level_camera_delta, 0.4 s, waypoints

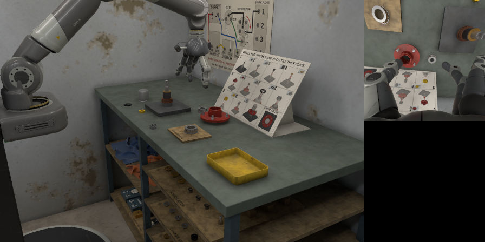R 59 319 1375, 0 100 0, -46 0 89, 100, tips 0 -68 176, 30 122 160, 0 55 178, -30 125 157. Base. Camera 484, 0 35 94, 100 1 0

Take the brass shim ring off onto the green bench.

R426482554500500501467t500514499i500503498m500479482r500500500
